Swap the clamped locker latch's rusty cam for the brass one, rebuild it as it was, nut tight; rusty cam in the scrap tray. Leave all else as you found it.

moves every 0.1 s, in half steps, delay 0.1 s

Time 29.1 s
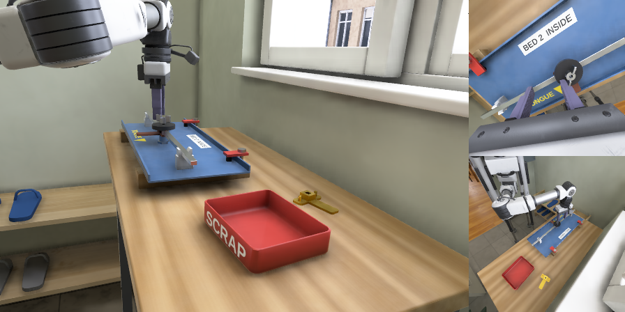C517 R455539456500600501509501400052e447493368

R513500460499500502500
R527500465
R519500472
R504500478
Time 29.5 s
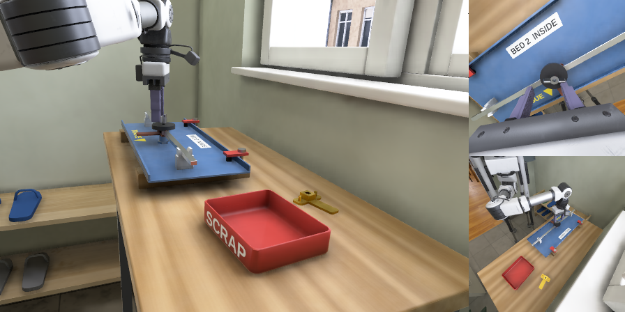C517 R457539449500600500509500400052e445493362

R509500485
R524500488
R522500494
R510500497
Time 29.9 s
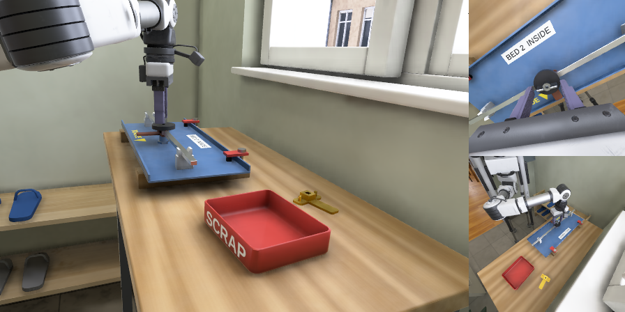C517 R460539446500600500509500400052e444494359

hold
hold
R500500500500500500460
R500500500500500500460
R500500500500500500460
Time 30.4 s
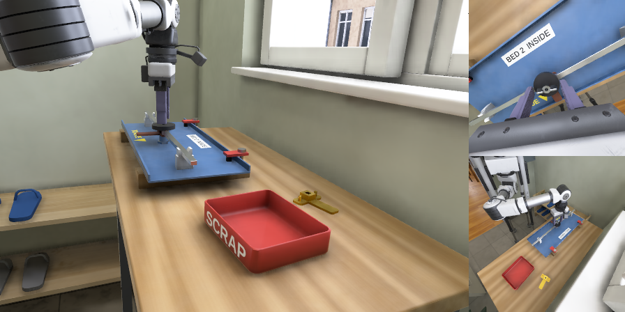C517 R461539446500600500509500400051e444494359

R500500500500500500460
R500500500500500500490
R500500500500500500490
R500500500500500500490
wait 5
R500496500500484500500
R500494500500466500500
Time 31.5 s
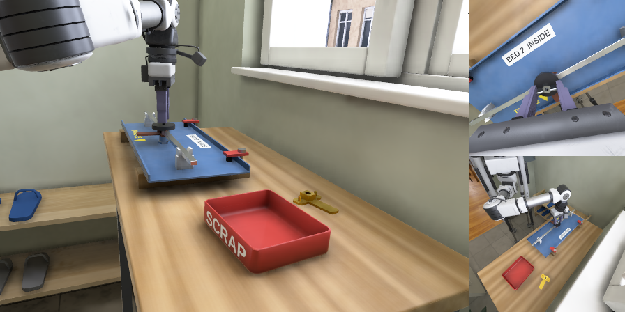C517 R461539446500600500509500400037e444494359

R500494500500440500500e499492502
R500494500500420500500e497484500
R500494500498408499500
R500496500498412499500
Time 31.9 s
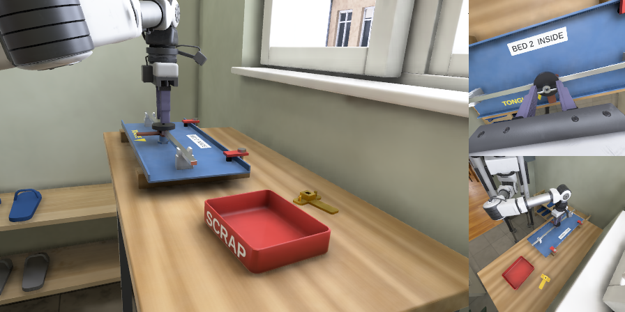C517 R461539446500600500544500410037e444493359

R500502500500442500500
hold
hold
hold
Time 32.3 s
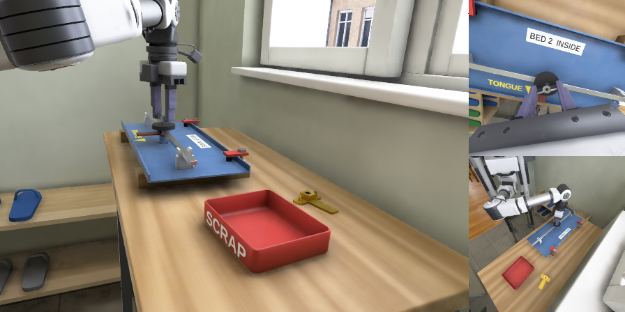C517 R461538446500600500577500436037e444494359

R500484500
R501468506e495466506
R507460533500504500500e497446530
R514468564500508500500
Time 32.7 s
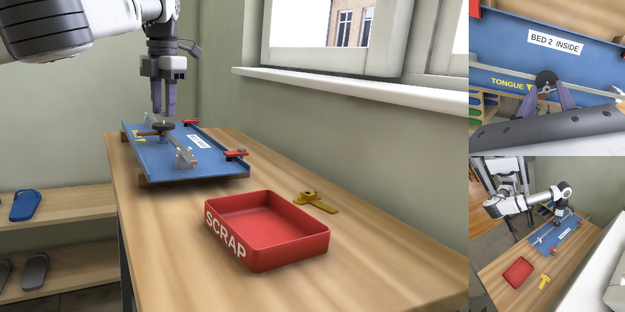C517 R461533448500600500576500435037e444488361

R520490589500510500500
R523514598500510500500
R524536597501510498500
R522550590501510498500
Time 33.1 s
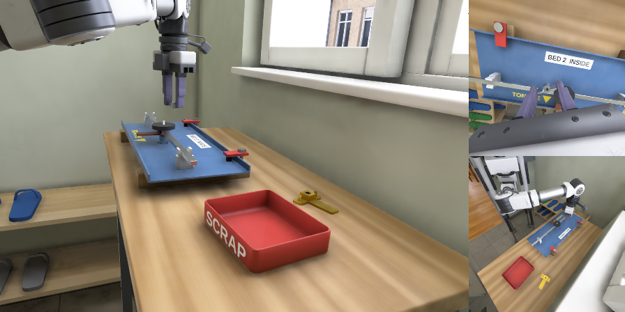C517 R465533464499600499572500431037e446486375

R518562572501510498500
R514568551501508498500
R509560527501506498500
R504546511500504500500
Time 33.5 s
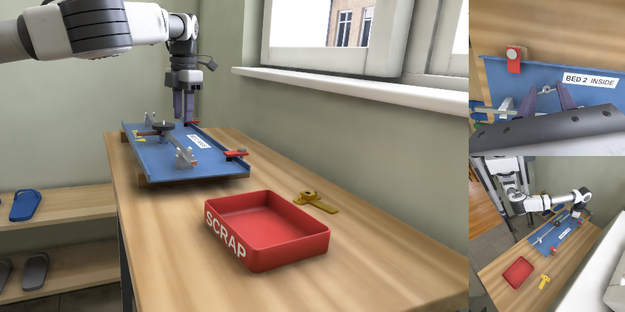C517 R468546477500600500568500426037e448491389

R500528503
R500520500
hold
hold
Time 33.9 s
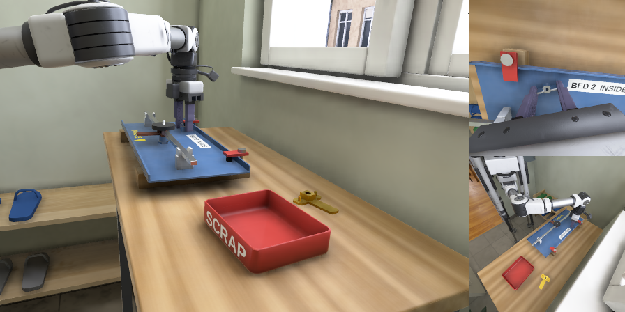C517 R468551478500600500567500425037e449494390

hold
R500502500500500500515
hold
hold
R500500500
